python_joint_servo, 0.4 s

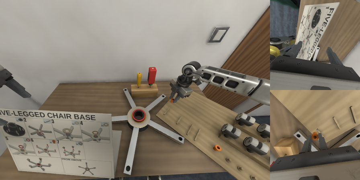R joints 70 49 -82 92 -98 81 112, 465 -235 93, -4 9 -100, -94 -34 0, 24. L joints 104 93 -79 131 -74 109 138, 269 360 303, 0 0 -100, 99 12 0, 84. Torso joints 435. Base. Head 0 46. Camera 121 0 529, 69 0 -72, 0 -100 0
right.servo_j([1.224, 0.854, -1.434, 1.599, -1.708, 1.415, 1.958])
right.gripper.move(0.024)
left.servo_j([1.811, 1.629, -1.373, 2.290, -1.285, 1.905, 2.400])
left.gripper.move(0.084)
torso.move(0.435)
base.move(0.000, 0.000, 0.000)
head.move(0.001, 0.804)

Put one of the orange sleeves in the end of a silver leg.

right.servo_j([1.217, 0.634, -1.383, 1.235, -1.656, 1.361, 2.042])
right.gripper.move(0.000)
left.servo_j([1.811, 1.629, -1.373, 2.291, -1.284, 1.906, 2.401])
